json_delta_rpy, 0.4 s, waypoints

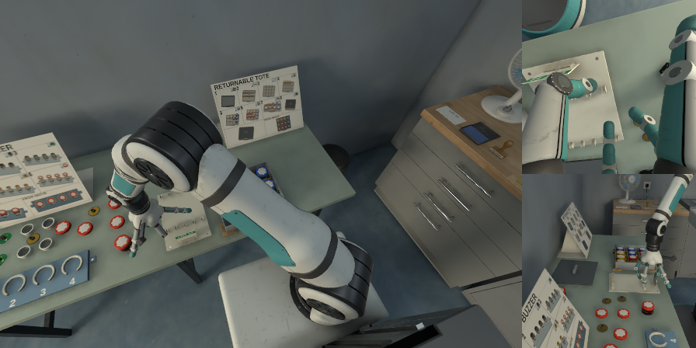R 449 400 888, 1 1 -100, 90 44 1, 62, tips 0 -39 147, 110 -36 132, 23 31 147, -23 31 147, -113 -37 129. Base. Camera 10 166 1687, 55 -19 -82, -33 -95 0

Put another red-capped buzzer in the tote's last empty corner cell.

{"arm": {"position": {"x": 7.5, "y": 140.0, "z": -11.0}, "rotation": {"roll": -0.4, "pitch": 0.2, "yaw": -6.5}, "thumb": {"thumb_x": 0.0, "thumb_y": -0.1, "thumb_z": 0.0}, "index": {"index_x": 3.5, "index_y": -1.1, "index_z": -3.6}, "middle": {"middle_x": -0.3, "middle_y": -0.5, "middle_z": -0.1}, "ring": {"ring_x": 0.5, "ring_y": -0.2, "ring_z": -0.1}, "little": {"little_x": -0.9, "little_y": -0.5, "little_z": -1.0}}, "base": {"forward": 0.0, "left": 0.1, "turn_left": 0.0}}
